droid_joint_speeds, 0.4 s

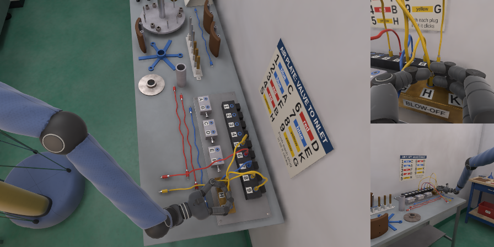R joints -21 70 -105 38 50 -62 -101, -34 -1267 73, 49 -87 -7, -87 -49 -1, 0, tips 0 -15 159, 15 5 160, -15 12 160. Torso joints 900. Base. Camera -252 -1130 1041, 46 7 -88, 13 -99 -1

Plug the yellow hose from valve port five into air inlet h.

[0.06, -0.01, -0.11, 0.00, -0.04, -0.06, 0.05, 0.96, 0.000, -0.041, 0.019, 0.000, 0.051, 0.013, 0.000, 0.039, 0.013, 0.000, 0.000, 0.000, 0.000]
